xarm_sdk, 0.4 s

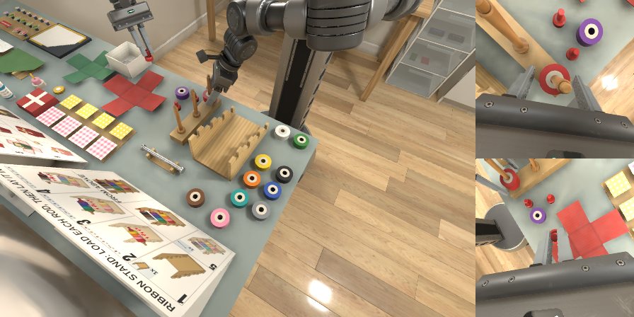R 505 -309 982, 12 44 -89, 97 -26 0, 11. L 451 -108 877, 28 -36 -89, -79 -61 0, 66. Camera 903 304 1437, -45 -29 -84, -58 81 3
right.set_servo_cartesian([505.5, -308.5, 982.4, 180.0, -27.3, 75.1])
right.set_gripper_position(82)
left.set_servo_cartesian([450.7, -108.5, 877.5, -179.9, -27.1, -52.5])
left.set_gripper_position(508)

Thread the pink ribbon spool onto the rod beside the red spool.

right.set_servo_cartesian([505.5, -308.5, 982.5, 179.9, -27.3, 75.1])
right.set_gripper_position(0)
left.set_servo_cartesian([450.3, -108.7, 933.2, -179.9, -27.1, -52.5])
